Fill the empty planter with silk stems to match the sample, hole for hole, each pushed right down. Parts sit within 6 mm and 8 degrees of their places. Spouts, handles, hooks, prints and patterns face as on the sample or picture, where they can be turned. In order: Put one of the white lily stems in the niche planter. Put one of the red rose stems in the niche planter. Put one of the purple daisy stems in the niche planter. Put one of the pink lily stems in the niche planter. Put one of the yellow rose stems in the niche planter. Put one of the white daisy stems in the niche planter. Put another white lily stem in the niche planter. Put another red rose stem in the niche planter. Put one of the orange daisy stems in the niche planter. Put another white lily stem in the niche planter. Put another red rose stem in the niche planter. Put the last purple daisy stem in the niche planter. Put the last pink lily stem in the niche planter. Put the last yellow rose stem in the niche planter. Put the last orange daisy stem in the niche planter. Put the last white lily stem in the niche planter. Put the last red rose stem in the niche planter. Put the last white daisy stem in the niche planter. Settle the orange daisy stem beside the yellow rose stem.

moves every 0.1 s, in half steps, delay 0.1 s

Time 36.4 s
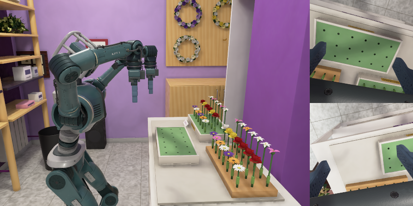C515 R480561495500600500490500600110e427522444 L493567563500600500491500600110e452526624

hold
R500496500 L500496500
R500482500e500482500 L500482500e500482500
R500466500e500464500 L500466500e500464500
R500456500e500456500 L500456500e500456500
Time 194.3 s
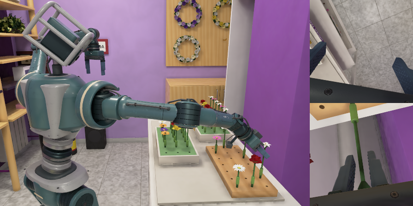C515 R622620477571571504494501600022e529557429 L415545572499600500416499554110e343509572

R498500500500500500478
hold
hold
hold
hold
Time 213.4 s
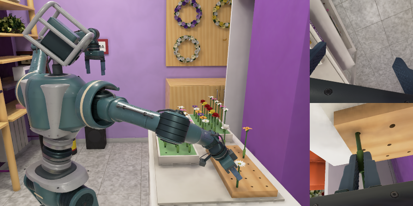C515 R590634460561579503494501600010e516560404 L415545572499600500416499554110e343509572

R467450524
R446468538
R429482549
R420492555
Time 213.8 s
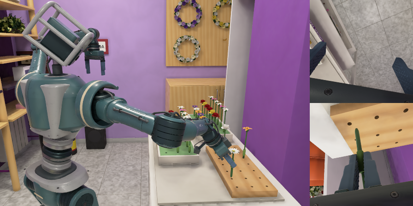C515 R582624466561579503494501600010e514560401 L415545572499600500416499554110e343509572

R415498557
R413498558
R415498559
R415498559
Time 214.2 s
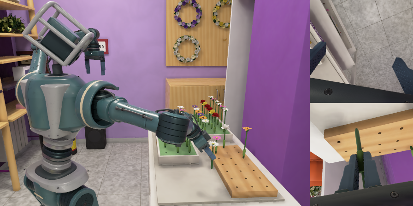C515 R563622478562579503494501600010e517559405 L415545572499600500416499554110e343509572

R415496561502500500500
R417496561
R420498564e543488594 Le502500500
R425498569
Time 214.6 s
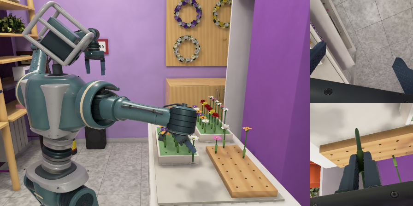C515 R544622491561579504494500600010e526558419 L415545572499600500416499554110e343509572

R432496576
R435500581
R441500584500500500500
R445502583e498496624
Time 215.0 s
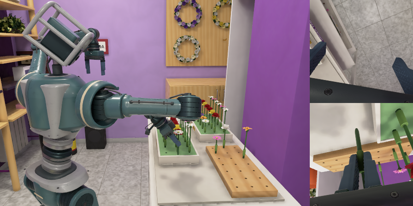C515 R529621508561579503494501600010e533556445 L415545572499600500416499554110e343509572

R451506572
R462510556
R475516536
R488514518
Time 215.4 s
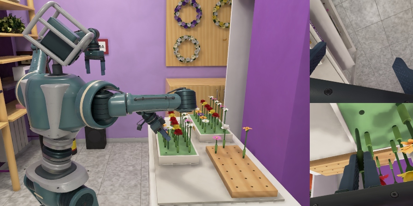C515 R518622523561579503494501600010e531556468 L415545572499600500416499554110e343509572

R497510505
hold
hold
hold
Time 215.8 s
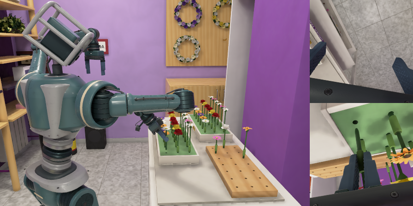C515 R517625526561579503494501600010e530558471 L415545572499600500416499554110e343509572

R502508500
R502516498
R500522498
R498526500
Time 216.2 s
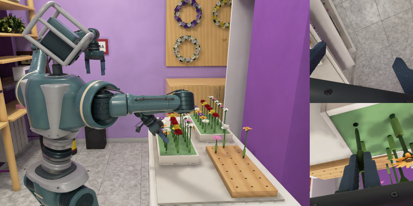C515 R517627526561579503494501600010e531558471 L415545572499600500416499554110e343509572

R500532500
R500542500e496516511
R500546500
R500546500
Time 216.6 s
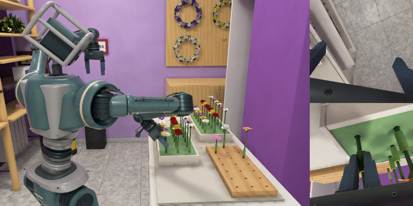C515 R517634526562579503494501600010e530562473 L415545572500600500416500554110e343509572

R500538500
R500528498
R500518498
hold
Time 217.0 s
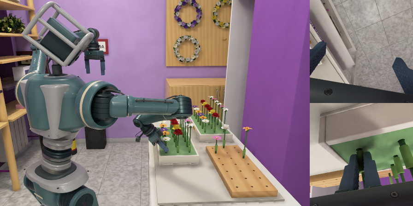C515 R517640526562578503494500600010e529565475 L415545572500600500416500554110e343509572

hold
R502508500499500504518
R502502500
R504496501
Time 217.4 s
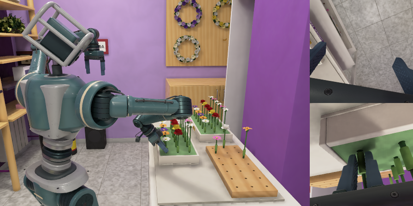C515 R517640526562579503494501600018e529565475 L415545572499600500416499554110e343509572

hold
R498496500
R498496500
R494490499
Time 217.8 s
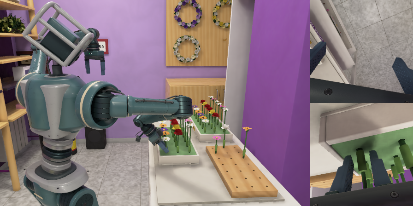C515 R517639526561579503494501600028e529565474 L415545572499600500416499554110e343509572

R486482499
R474466499e498484512
R462450498e497476518
R458440496
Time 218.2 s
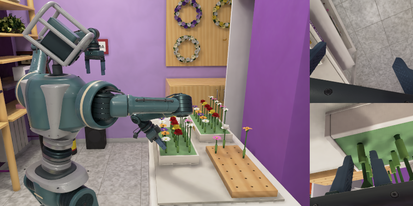C515 R512633525561579503494500600028e529563475 L415545572499600500416499554110e343509572

R462438488
R484442476
R515450464
R547462450
